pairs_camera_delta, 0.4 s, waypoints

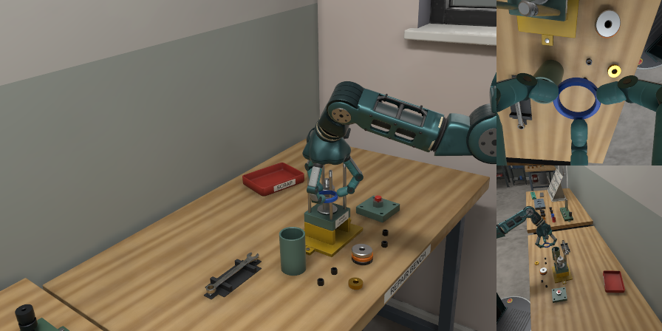R 173 69 1162, 7 91 40, 44 33 -83, 42, tips 0 -32 138, 24 14 136, -24 14 136. Base. Camera 729, -7 -91 -41

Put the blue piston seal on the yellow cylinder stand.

position x=+3 y=-80 z=+47 rotation rx=+0.4 ry=+3.4 rz=+1.2 grip=-15 thumb thumb_x=+0 thumb_y=+11 thumb_z=-5 index index_x=-13 index_y=-8 index_z=-7 middle middle_x=+12 middle_y=-7 middle_z=-7
